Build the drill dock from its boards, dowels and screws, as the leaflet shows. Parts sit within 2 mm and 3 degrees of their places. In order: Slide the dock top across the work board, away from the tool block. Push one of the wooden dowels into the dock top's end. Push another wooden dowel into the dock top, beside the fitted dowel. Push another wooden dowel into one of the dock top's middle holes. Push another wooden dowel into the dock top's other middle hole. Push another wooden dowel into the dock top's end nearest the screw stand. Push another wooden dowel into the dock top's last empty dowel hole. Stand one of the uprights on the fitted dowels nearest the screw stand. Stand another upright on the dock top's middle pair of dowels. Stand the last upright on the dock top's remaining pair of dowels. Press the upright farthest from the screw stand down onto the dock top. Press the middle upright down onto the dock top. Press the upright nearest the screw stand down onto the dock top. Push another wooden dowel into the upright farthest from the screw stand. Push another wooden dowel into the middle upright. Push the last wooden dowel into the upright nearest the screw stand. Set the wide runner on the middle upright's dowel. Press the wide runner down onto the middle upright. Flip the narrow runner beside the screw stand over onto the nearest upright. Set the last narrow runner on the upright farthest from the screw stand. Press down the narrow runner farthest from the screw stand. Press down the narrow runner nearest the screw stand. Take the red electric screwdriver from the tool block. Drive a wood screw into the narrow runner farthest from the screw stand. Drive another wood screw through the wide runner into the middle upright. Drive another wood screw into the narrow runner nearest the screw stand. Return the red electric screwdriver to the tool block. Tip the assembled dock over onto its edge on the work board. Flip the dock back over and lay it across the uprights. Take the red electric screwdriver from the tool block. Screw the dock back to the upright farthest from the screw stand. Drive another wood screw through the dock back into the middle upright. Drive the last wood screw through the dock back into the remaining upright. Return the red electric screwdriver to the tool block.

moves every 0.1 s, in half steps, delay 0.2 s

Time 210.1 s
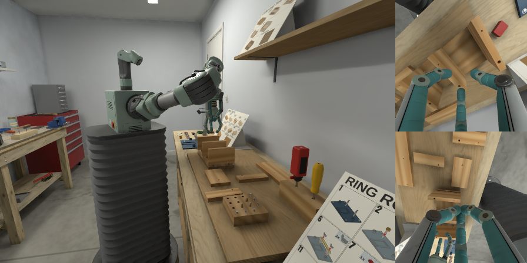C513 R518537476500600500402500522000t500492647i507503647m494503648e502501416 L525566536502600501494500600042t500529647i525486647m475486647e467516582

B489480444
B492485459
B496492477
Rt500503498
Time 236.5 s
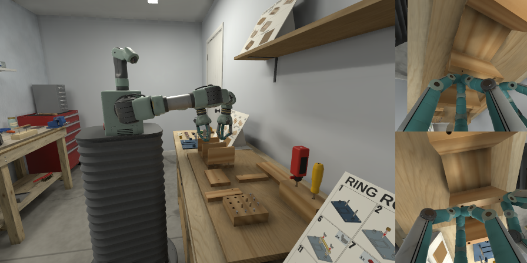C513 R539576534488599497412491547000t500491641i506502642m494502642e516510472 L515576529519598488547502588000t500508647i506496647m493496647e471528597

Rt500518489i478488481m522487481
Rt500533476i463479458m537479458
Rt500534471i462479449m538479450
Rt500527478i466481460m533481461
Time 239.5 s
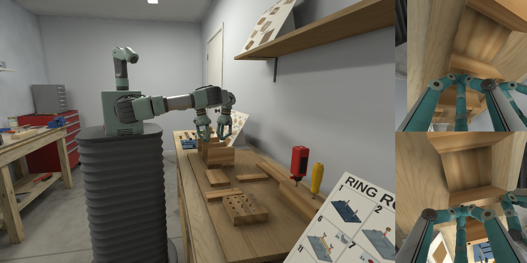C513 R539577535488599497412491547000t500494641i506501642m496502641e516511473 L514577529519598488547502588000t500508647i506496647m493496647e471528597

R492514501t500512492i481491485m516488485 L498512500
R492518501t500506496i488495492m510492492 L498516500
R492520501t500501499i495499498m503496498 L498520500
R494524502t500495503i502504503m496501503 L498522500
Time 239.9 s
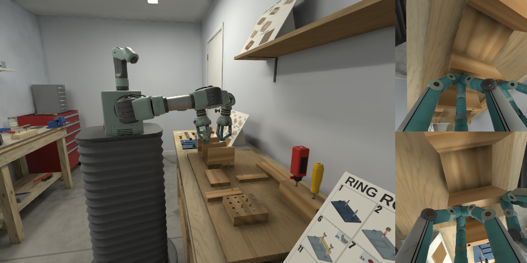C513 R538579535488599497412491547000t500492641i506501642m495502642e516512473 L514578529519597488547502588000t500508647i506496647m493496647e471529598

R494526500t500496502 L498526498
R496534500t500502500i495500498m502498499 L500534498500498502500t500484491i480511486m520511486
R496540500500498502500t500519489i475488480m523487481 L502540498t500469477i464520464m536520464
R496542500t500532476i462480457m536480459 L502540498500500504500t500460463i457525441m544525441
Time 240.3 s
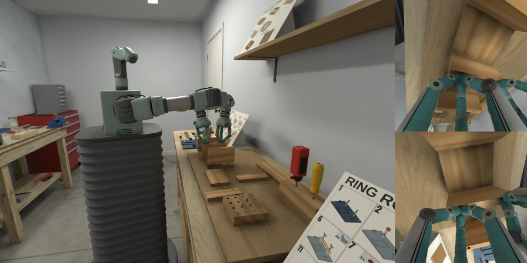C513 R537581536489599498412491547000t500490642i507502644m494502643e516513473 L514580529520597488547502588000t500507646i505496646m493497647e470531598

Rt500535472i460479450m539478451
Rt500534473i460478451m539478452 Lt500462466i458526443m544524442
Rm539477453 Lt500463467i459527444
Ri459477452m540476453 Li459528444
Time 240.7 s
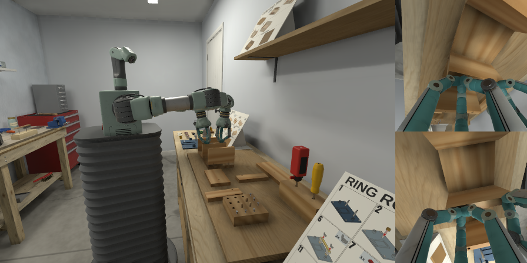C513 R538581536490599499412492546000t500495640i505502642m496503641e516514473 L515581530520597488546501589000t500504643i502495644m493498646e470531597

Rt500533473i459477451
R494544498m540476452 L499538492
R494552498t500534473i458477450 L499542492
R494554498 L499548492t500502503i502503502m503500501
R504502500500500500500m541476451 L504502500500500500500
Rt500535473 Lt500501503
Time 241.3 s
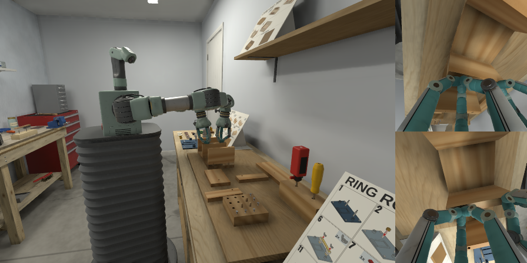C513 R538581536490599499412492546000t500495641i505502642m496503642e516514473 L515581530520597488546501589000t500504643i502495644m493498646e470532597

Rt500535472i458476449m541476450 Lt500499502
Rt500535470i457475446m541475448 Lt500489493i485513488m523512484
R498506498m541474446 Lt500473479i467523466m540522461
R498502498t500534469i457475444 L498502498t500462464i458528441m548526435
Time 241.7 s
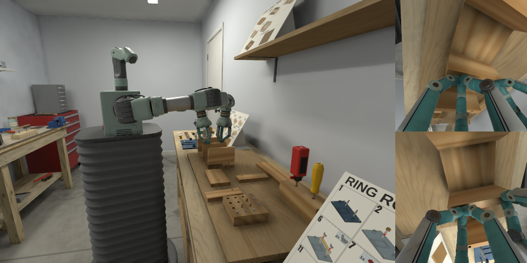C513 R538580536490599499412491546000t500496643i506504645m497505644e516514473 L516580530520597488546501589000t500505646i504494646m491496649e470531598

R498484494t500532472i459475449m539475451 L499480490t500463465i459528442
R501468486t500527477i463477458m535478460 L502460474500500502500t500465468i462528447m547524439
R507460456t500522483i467480468m531481469 L511454437t500470472i471529455m548520443
R511462427500500502500t500517487i473484476m526484477 L516462397t500488489i496523486m529502472
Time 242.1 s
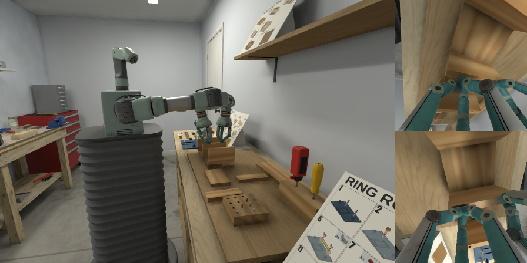C513 R539580536490599499412491546000t500496643i506503645m496504644e516513472 L516579529520597488546501589015t500491637i479495632m503515636e470531597

R517474399498500502500t500511492i479488484m519489485 L520476367500500502500m527500475
R522482385t500506496i487492491m512493492 L522486357t500501503i509516504m516494493
R525486381498500502500t500500499i495497497m504499498 L521500371t500523517i534502522m491478512
R524490385t500497500i499500499m500501500 L518512397500500500500
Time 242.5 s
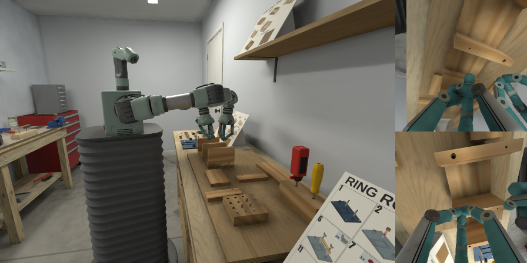C513 R541575525489599498412491546000t500494644i506503645m496504644e517509464 L519574514519597488546502589031t500480629i470496625m505520634e476526586

R519502403498500502500t500498500i499500499 L509512438m495479509
R513512427m501501500 L502508472
R505514458t500509495i487493491m513494492
R501508480t500525483i470483470m530484471
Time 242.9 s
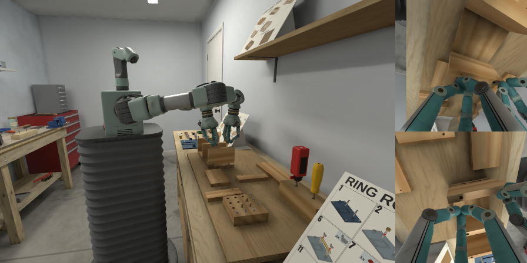C513 R545574507488599498412491546001t500490644i508503646m494504645e517507448 L521575498518598488546502589005t500498644i487495639m490511645e480525568

Rt500527480i467481465m533482465 Li517502508m506487502
Rt500520486i473485475m526486475 Li517502507
Rt500513491i479488483m519489484
Rt500507495i486493490m511493491 Li515503506m507489501
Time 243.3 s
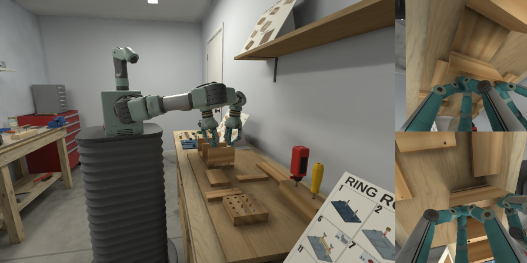C513 R546576503488599498412491546000t500495642i506502644m497504643e516508444 L522576497518598488546502589002t500500645i489494640m490510646e480526567

Rt500501499i494497496m504497497 Lt500503501i513504506m508490500
Rt500496502i501501501m497501502
Ri501501501 Lt500502501i512504505m509491500
hold
Rt500510494i487493490m512493490
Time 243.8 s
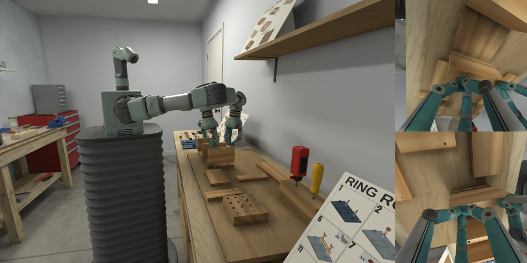C513 R546576503488599497412491546000t500492643i508503644m495505644e516508444 L521576497518598488546502589002t500500644i490494640m490510646e480526567

Rt500526482i469483469m530482469
Rt500534470i462479450m537478450 Lm508490500
Rt500528477i466482461m532481462
Rt500521483i471485471m526483472 Lt500503501
Rt500516489i477488480m520486481
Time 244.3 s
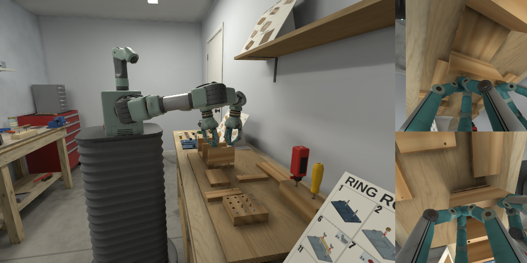C513 R546576503488599497412491546000t500495641i506502642m497504642e516508444 L522576497518598488546502589002t500500645i490494640m490510646e480526567

Rt500510493i483492487m513489488 L494496500m508491499
R498496504t500504497i489496494m507493494 L486492501500502500500t500502501m509491499
R498496506t500498501i497501500m500497500 L480490503i511504505
Rt500495502i501503503m496500503
Ri501503502m496500502 L488494503
Rt500499500i498501500m500499500
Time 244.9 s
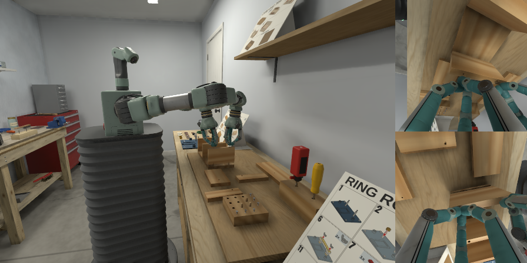C513 R546576503488599497412491546000t500492642i507502643m495504643e517508444 L520575497518598488547502588002t500501644i490494639m490510646e480525568

Rt500518489i477487481m522487481
Rt500533475i463479457m537479458
Rt500533470i462479449m538479450
Rt500527477i467481460m534482461
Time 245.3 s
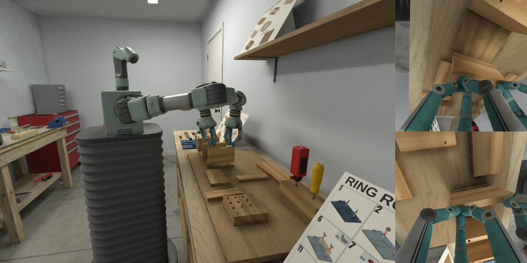C513 R546575503488599497412491546000t500492642i505503644m494502643e517508445 L519575497518598488547502588002t500500644i490494639m490510646e480525568

Rt500521483i472483470m529484470
Rt500515488i478485478m524487478 Li511503505
R494502500t500510493i484489486m518491486 L498502502
R492508499t500505497i491493493m511495493 L498510502
R492516499t500499500i498497498m504499499 L498516502
R492518499t500494502i504501502m497503502 L498520502
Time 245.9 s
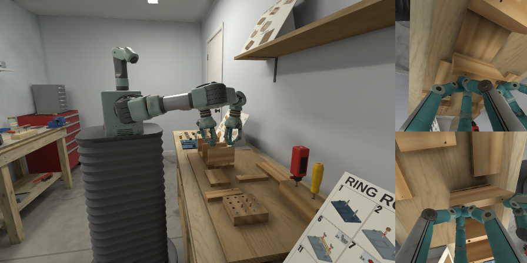C513 R546576503488599497412491546000t500493641i505503642m494502642e517508444 L519575497518598488547502588002t500500644i490494639m490510646e480525568

R494522500 L498522502
R494524500t500502500i496498498m504499499 L498524502t500503501m509492500
R496534500t500519490i476486480m524488482 L498530500t500503501m509492499
R496542500t500532476i462479457m537480459 L500538500t500491494i498511495m523500488
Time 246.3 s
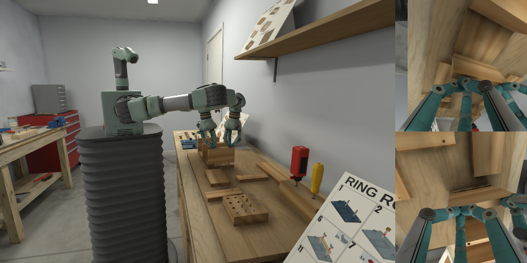C513 R545578503488599498412491547001t500490642i508503644m493502643e517509444 L519577498518598488547502588002t500500644i490494639m490510646e480527568

R496546498t500535471i460478449m540479450 L500544500502498502500t500476480i481521474m541509463
R496550498t500534472m540478451 L500548498t500467467i473527454m548513440
R494548496i460477451 L498544500t500468471i473528459m548513445
R496546496t500533473i460476451m540477452 Lt500480481i487525474m534504466
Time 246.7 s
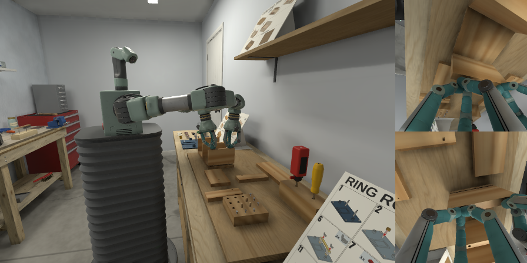C513 R545580503489599498412491547000t500494641i505502642m495502641e517511444 L520580497520597488547502588005t500497641i487494637m493512643e480529568

Ri459476451 Lt500515512i525505519m499482512
Lt500527519i537498525m488475519
Rt500534473m541476452 Lt500526519i535500524
Rm541476451 Lm492475514
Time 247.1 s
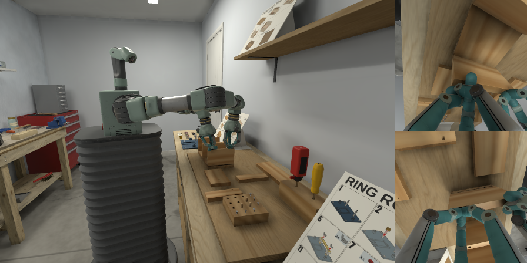C513 R545580503490599498412492547000t500495641i505503642m496503641e517512444 L519584498519598489546501589036t500478628i468498623m507523630e480532567

Ri458476450 L506514498
R504502500500500500500t500534472 L504500500500500500500
Ri458475449
Rt500534471i458475448m542475449 L504502500t500522514
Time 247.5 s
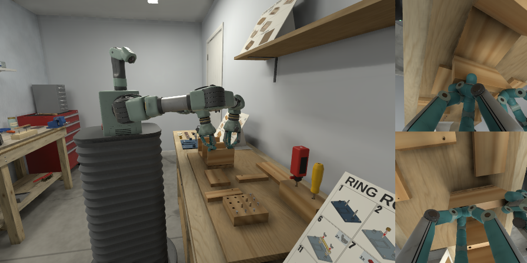C513 R545580503490599498412492547000t500496641i505503643m496503642e517512444 L519584498519598489546502589030t500482632i472498628m503523634e480532568

Ri457475446m542475447
Ri457474445
Rt500534470 Lt500519511i529498517m493478511
R498496500i458474445m541475446 L500498500t500520511i530497517
